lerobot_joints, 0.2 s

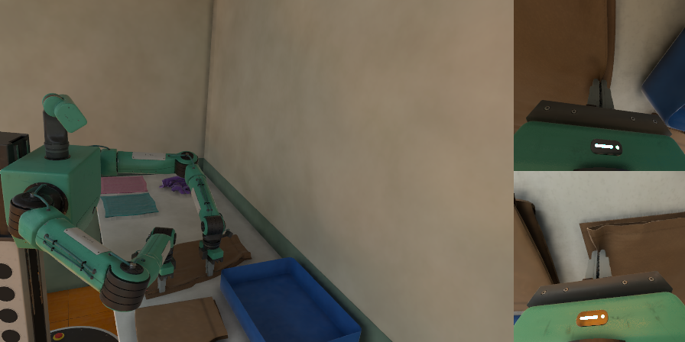R joints 81 39 -101 123 -105 80 -120, 434 -123 18, -1 1 -100, -44 90 1, 2. L joints 91 11 -111 83 94 -70 102, 604 -15 18, 0 0 -100, 52 -85 0, 2. Torso joints 593. Base. Camera 585 -1276 889, 12 94 -32, 99 -9 11
{"right_j1.pos": 80.8, "right_j2.pos": 38.7, "right_j3.pos": -101.1, "right_j4.pos": 123.2, "right_j5.pos": -105.3, "right_j6.pos": 79.7, "right_j7.pos": -119.7, "right_grip.pos": 2, "left_j1.pos": 91.3, "left_j2.pos": 10.9, "left_j3.pos": -110.7, "left_j4.pos": 82.7, "left_j5.pos": 93.9, "left_j6.pos": -69.9, "left_j7.pos": 102.2, "left_grip.pos": 2, "t1.pos": 593.3, "forward.pos": 0.0, "left.pos": 0.0, "turn_left.pos": 0.0}

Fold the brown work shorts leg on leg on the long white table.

{"right_j1.pos": 80.8, "right_j2.pos": 39.0, "right_j3.pos": -101.2, "right_j4.pos": 123.3, "right_j5.pos": -105.3, "right_j6.pos": 79.7, "right_j7.pos": -120.0, "right_grip.pos": 3, "left_j1.pos": 91.3, "left_j2.pos": 10.8, "left_j3.pos": -110.7, "left_j4.pos": 82.6, "left_j5.pos": 93.9, "left_j6.pos": -69.9, "left_j7.pos": 102.3, "left_grip.pos": 2, "t1.pos": 593.2, "forward.pos": 0.0, "left.pos": 0.0, "turn_left.pos": 0.0}
